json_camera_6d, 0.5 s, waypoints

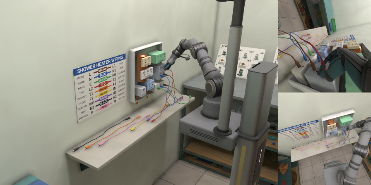R 187 -158 1961, -42 71 57, -54 30 -78, 2, tips 17 28 90, 15 48 92, 5 37 52. Base. Camera 835, 1 -93 -37
{"arm": {"position": [0.187, -0.158, 1.961], "rotation": [0.726, 0.638, -0.255, -0.542, 0.304, -0.784], "gripper": 0.002, "thumb": [0.017, 0.028, 0.090], "index": [0.015, 0.048, 0.092], "middle": [0.005, 0.037, 0.052]}, "base": [0.000, 0.000, 0.000]}

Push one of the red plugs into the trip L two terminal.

{"arm": {"position": [0.184, -0.160, 1.963], "rotation": [0.725, 0.640, -0.255, -0.543, 0.303, -0.783], "gripper": 0.000, "thumb": [0.017, 0.039, 0.085], "index": [0.017, 0.037, 0.086], "middle": [0.005, 0.038, 0.052]}, "base": [0.000, 0.000, 0.000]}
